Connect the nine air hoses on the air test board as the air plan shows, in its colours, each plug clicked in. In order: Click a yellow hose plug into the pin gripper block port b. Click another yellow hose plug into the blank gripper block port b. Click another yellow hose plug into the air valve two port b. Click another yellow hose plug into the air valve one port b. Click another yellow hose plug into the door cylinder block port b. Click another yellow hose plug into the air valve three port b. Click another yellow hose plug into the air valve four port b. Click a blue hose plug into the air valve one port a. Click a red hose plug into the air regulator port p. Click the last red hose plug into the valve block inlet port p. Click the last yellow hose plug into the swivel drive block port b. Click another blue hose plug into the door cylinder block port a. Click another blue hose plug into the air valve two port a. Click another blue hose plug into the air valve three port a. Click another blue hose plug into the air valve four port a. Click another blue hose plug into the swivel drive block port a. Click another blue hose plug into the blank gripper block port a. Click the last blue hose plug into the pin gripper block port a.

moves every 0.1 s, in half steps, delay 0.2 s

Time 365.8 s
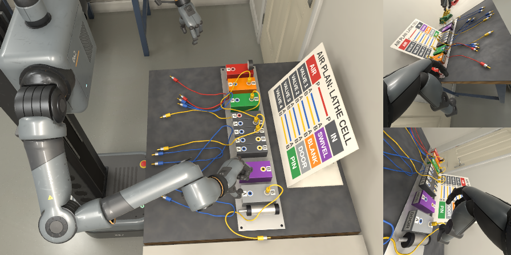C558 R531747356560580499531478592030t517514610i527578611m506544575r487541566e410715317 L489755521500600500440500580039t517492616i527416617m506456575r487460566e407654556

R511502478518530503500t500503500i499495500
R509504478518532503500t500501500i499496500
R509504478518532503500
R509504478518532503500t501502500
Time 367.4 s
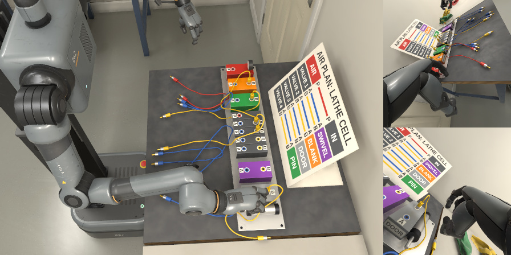C558 R539751337548588498588453508011t517527607i526566609m506544575r487540566e410738351 L489755521500600501440500580039t517492616i527416617m506456575r487460566e406654556

R509506480518532505500e519504527
R509506480518532503500e514498506
R507506478518532503500e512498498
R507508480518530503500e514496498
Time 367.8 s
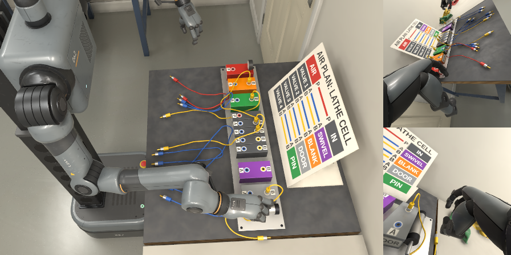C558 R541752332544590501588457480011t517527607i526566609m506544575r487540567e414740358 L489755521500600500440500580039t517492616i527416617m506456575r487460566e406654556

R509508482518530503500e516496497
R509508482518532503500e520496503
R507508482518532503500e520498503
R507510482518532503500e522496503
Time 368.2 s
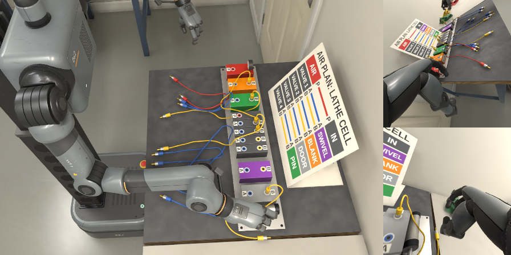C558 R542754328543590504581464455011t517527607i526566609m506544575r487540567e418739358 L489755521500600500440500580039t517492616i527416617m506456575r487460566e407654556

R507512482518532505500e522494499
R507512482520532503500e526494507
R505516484520532503500e524494505
R506518490518530503500e522494501
